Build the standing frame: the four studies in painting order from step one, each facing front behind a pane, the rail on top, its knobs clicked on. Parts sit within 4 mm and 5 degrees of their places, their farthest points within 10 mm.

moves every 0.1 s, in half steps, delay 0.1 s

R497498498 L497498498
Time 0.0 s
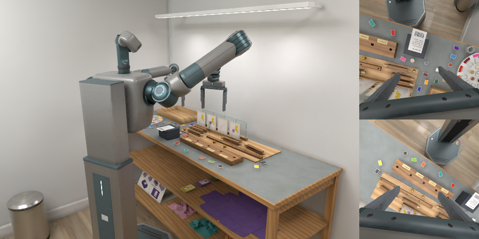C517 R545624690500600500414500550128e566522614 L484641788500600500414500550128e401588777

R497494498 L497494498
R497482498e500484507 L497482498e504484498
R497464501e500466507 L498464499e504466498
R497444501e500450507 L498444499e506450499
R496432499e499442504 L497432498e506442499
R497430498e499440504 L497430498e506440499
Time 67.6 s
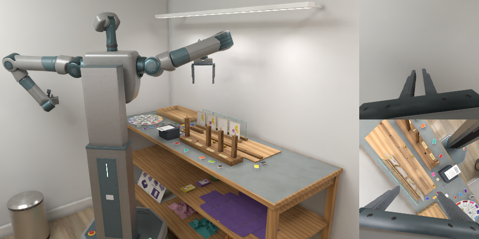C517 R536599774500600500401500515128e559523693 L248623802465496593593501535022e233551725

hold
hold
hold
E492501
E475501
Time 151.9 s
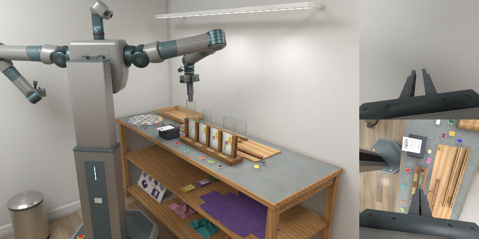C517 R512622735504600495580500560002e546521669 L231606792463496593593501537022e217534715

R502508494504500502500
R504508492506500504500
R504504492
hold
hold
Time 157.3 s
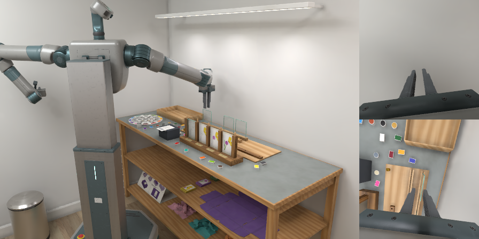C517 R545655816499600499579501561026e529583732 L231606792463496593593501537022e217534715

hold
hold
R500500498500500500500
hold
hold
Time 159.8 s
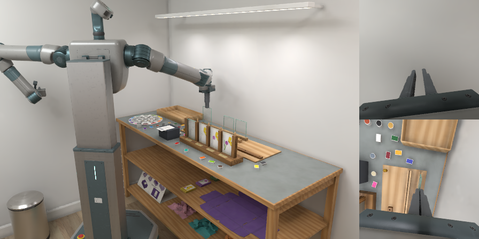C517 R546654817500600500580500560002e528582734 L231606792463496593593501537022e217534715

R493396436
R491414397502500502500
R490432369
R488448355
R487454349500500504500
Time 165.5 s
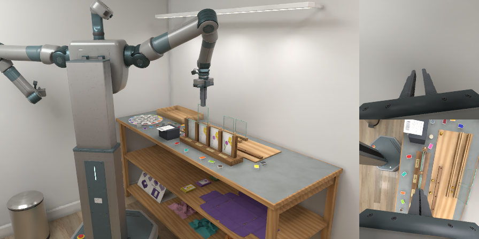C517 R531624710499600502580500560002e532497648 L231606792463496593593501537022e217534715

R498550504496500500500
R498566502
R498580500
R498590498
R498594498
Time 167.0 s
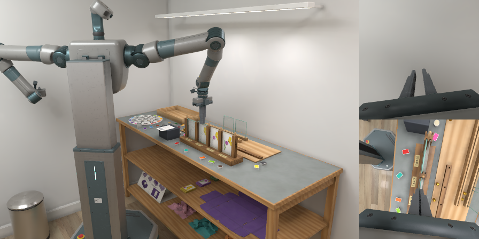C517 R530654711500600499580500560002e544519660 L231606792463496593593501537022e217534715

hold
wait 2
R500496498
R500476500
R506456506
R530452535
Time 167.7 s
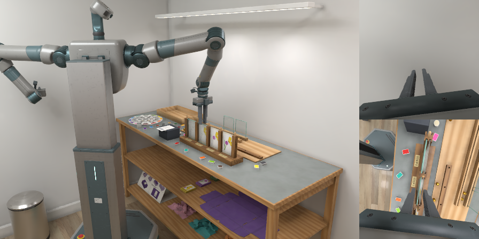C517 R531653711500600499580501560026e544519660 L231606792463496593593501537022e217534715

R559464567
R584486594
R597502610
R603514617
R603518619
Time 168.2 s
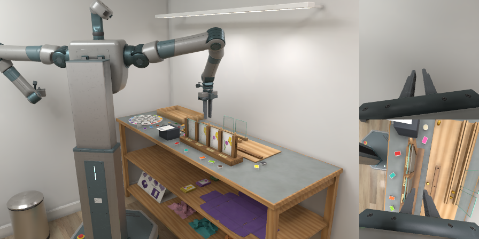C517 R541647723500600499580501560026e545521662 L230606792463496593593501537022e217534715

R603518619502498498500
R603518617
R603518617
R603518617
R603518617
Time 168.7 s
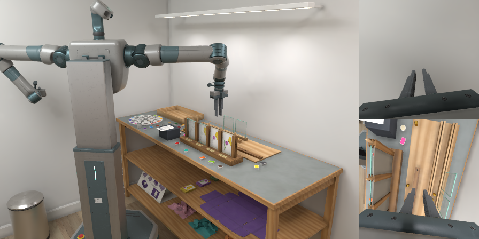C517 R562651746499600499580501560026e549541674 L231606792463496593593501537022e217534715

R599518613e489608610
R586516596
R565512575
R540506544
hold
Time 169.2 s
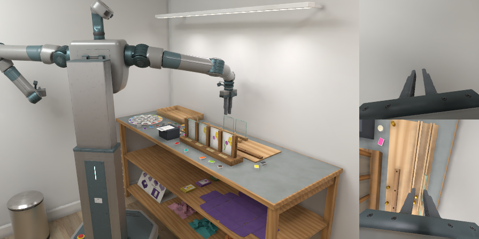C517 R580654768499600500580501560026e547561693 L231606792463496593593501537022e217534715

hold
hold
hold
hold
R500514500
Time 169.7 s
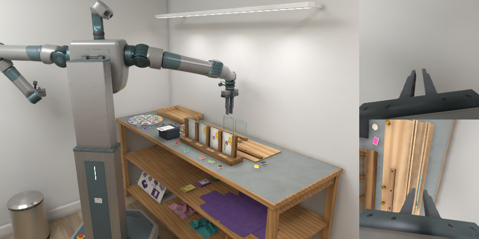C517 R582655770500600500580500560026e546564697 L231606792463496593593501537022e217534715

R498528500
R496538500
R496536500
R498526498
hold
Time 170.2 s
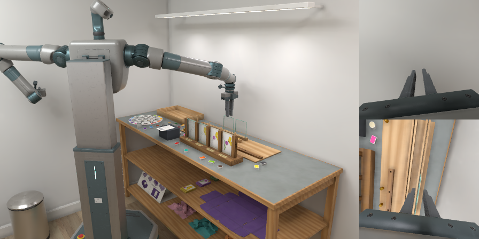C517 R582660771500600500580500560026e546566698 L231606792463496593593501537022e217534715

hold
hold
R498496498500500500474
hold
hold
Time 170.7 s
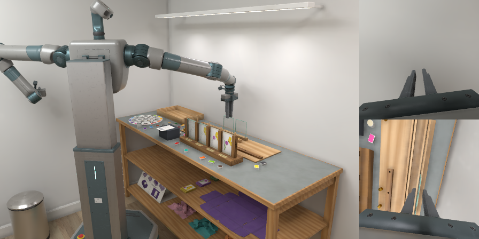C517 R582662770500600500580500560008e545567699 L231606792463496593593501537022e217534715

hold
R500496498
R500484498
R500470498
R498456500
R498442498
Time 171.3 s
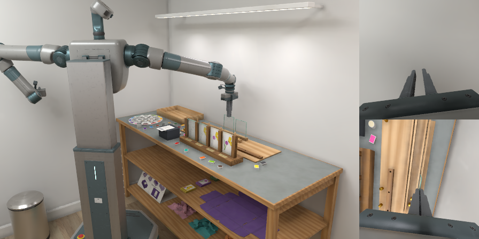C517 R582659770500600500580500560002e546566698 L231606792463496593593501537022e217534715

R496416494
R493392482
R482388451
R470400415502500502500
R459418382
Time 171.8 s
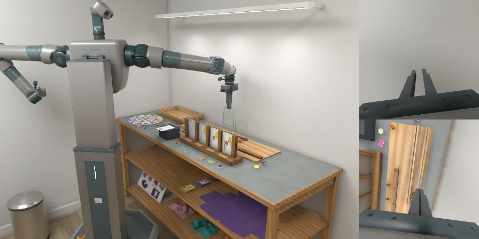C517 R581642767501600500580499560002e548558692 L231606792463496593593501537022e217534715

R452434364
R448442358502502504500
R446446355502502504500e475360383
R446448355e465366388
R445448353502502504500e455374392 L498500500
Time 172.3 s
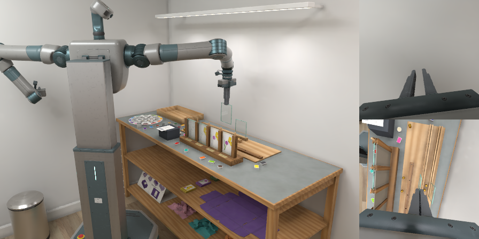C517 R572630742500600502580499560002e548533668 L231606792463496593593501537022e217534715

R445448353502502504500e445382393
R447448351502502504500
R447448353502500504500
R449448354502500504500
R446450355502500504500
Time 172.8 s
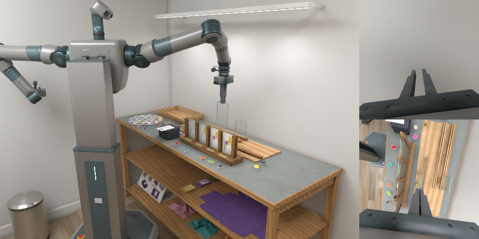C517 R562620714499600503580499560002e537509647 L231606792463496593593501537022e217534715

R446452359502502504500
R441464377
R436482401e429460427
R447504436500500502500e458482454
R466522462e483498477
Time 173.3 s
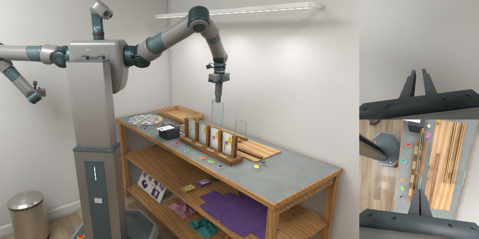C517 R551613689497600505581499559002e521495629 L230606792463496593593501537022e217534715

R485534483
R494538494
R500528498
R500514500
hold
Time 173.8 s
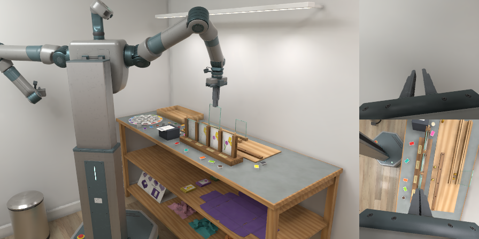C517 R548619686496600504581500559002e520496627 L231606792463496593593501537022e217534715

hold
hold
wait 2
R502492496502500502500
R504486490506500504500
R509486486510500510500
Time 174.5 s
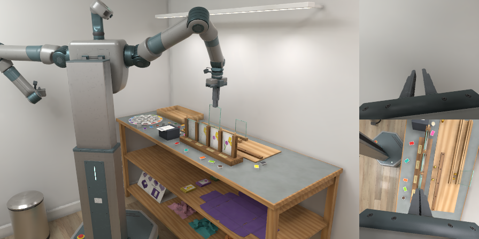C517 R548619686496600504581500559002e520496627 L231606792463496593593501537022e217534715

R509494484513500515500
R509506486511500513500
R506516490
R504516494
hold
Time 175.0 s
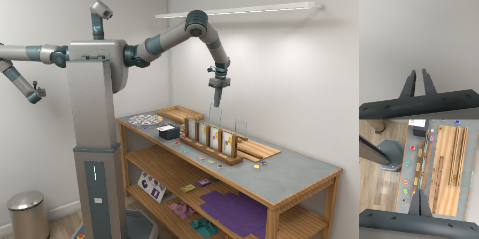C517 R549619684489599511581502559002e518500621 L231606792463496593593501537022e217534715

hold
hold
hold
hold
R502502500500502500500
R506504502500506500500
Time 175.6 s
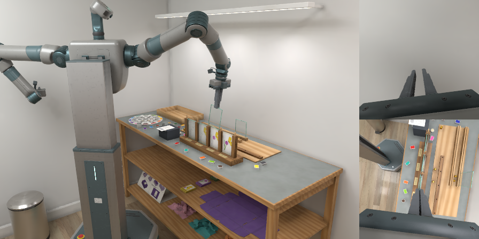C517 R550620683489599511580502559002e518501622 L231606792463496593593501537022e217534715

R506506504
R500500500500500500500
hold
hold
hold
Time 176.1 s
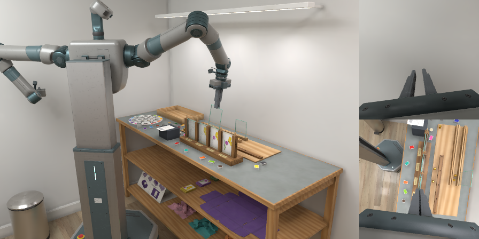C517 R550620684489599511581502558002e519500622 L230606792463496593593501537022e217534715

hold
hold
R500488500
R500480500
R500482500502498498500
R498494498504498496500
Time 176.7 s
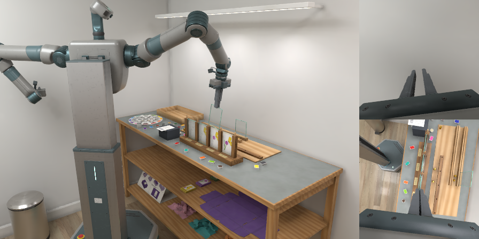C517 R550619684489599511581502559002e518500622 L231606792463496593593501537022e217534715

R498508500
R498516498502500496500
R498514500
hold
hold
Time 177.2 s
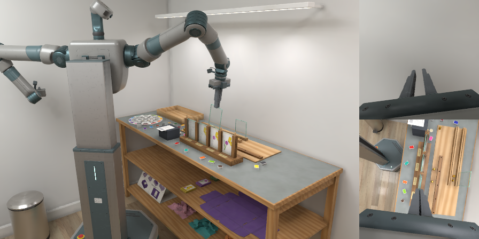C517 R550620683491599513581499559002e517500621 L231606792463496593593501537022e217534715

R500500500
hold
hold
R500502498
R500506500500504500500
R500510500
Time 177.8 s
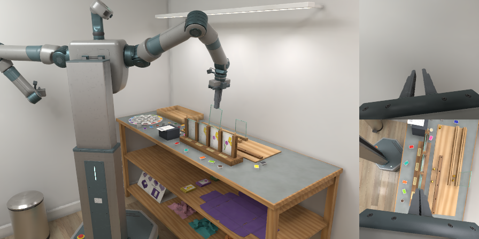C517 R550620683492599513581499559002e518500621 L231606792463496593593501537022e217534715

R500510500500504500500
R502510498
R504508496
R504508494
R502508496
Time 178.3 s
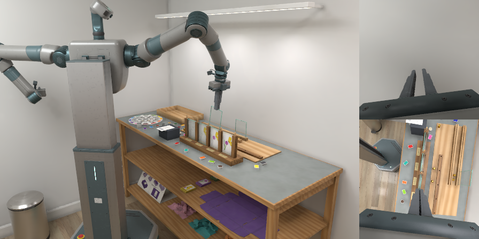C517 R550622683492599513582499557002e518501621 L231606792463496593593501537022e217534715

R500508498
R498508502496500498500
R496508504494500496500
R496506504
hold
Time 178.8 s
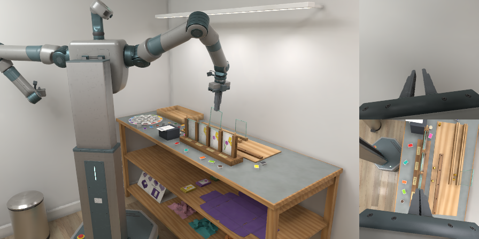C517 R550624684493599512582499557002e519501622 L231606792463496593593501537022e217534715

hold
R500500500
hold
hold
R498508502498500500500
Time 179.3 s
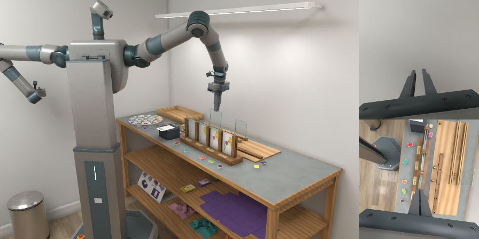C517 R549624684493599511582499557002e520500624 L231606792463496593593501537022e217534715

R498520506496500498500
R496536506494500498500
R498550504
R498566502
R500580500
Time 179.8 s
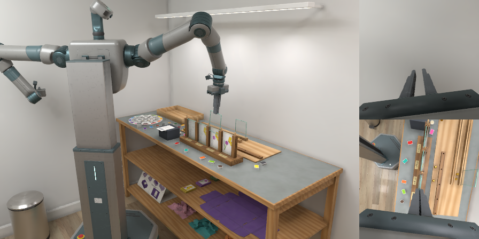C517 R549630685494599509582500557002e523501627 L231606792463496593593501537022e217534715

R500590498e543548534
R500594496e542552536
R500586496
R500574498
R502558496
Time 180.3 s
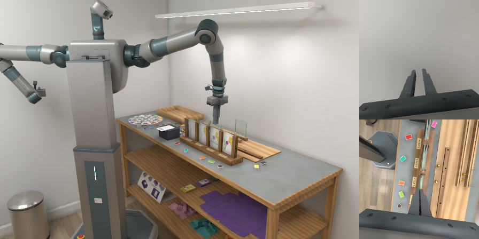C517 R549647685495600508582500557002e531510634 L230606792463496593593501537022e217534715

R502542496
R502526494
R504514494502500500524
hold
hold
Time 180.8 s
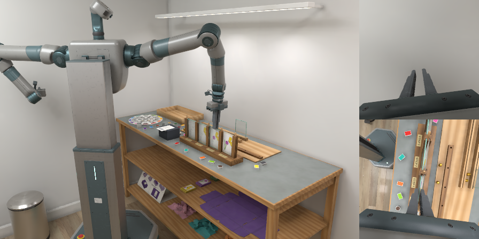C517 R549654685495600508582500558022e535514638 L230606792463496593593501537022e217534715

R500498500
R498494502
R498478502
R502460506
R523454527
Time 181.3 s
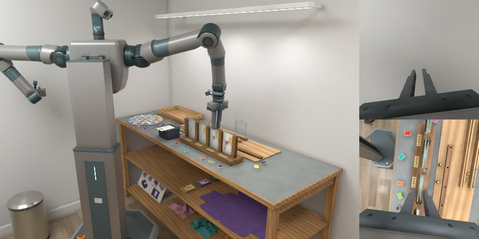C517 R549653685495599509582499558026e535514638 L231606792463496593593501537022e217534715

R546458554498500500500
R568478581e526532535
R582496600496498498500e540552554
R589510608496498498500e545566564
R591516610496498496500
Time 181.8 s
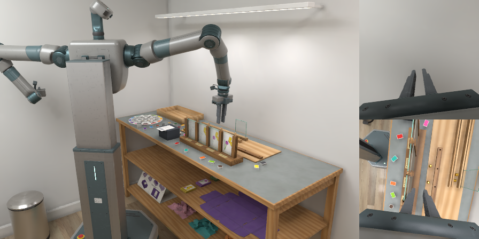C517 R559647697495600507581500558026e536516640 L231606792463496593593501537022e217534715

R591516608494498496500
R589516608
R589516608494498494500
R589516608
R591518608496498494500
